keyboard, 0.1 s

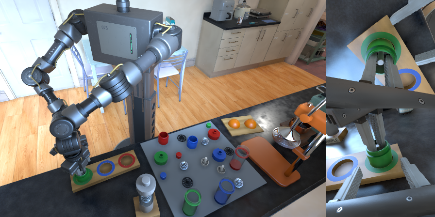R -354 780 506, 42 35 -84, -90 0 -44, 73. L -324 774 450, 0 100 0, 37 0 93, 16. Base. Camera 835, 3 65 76, 100 -5 0

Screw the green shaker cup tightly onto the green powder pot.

L> d1 r6 q1
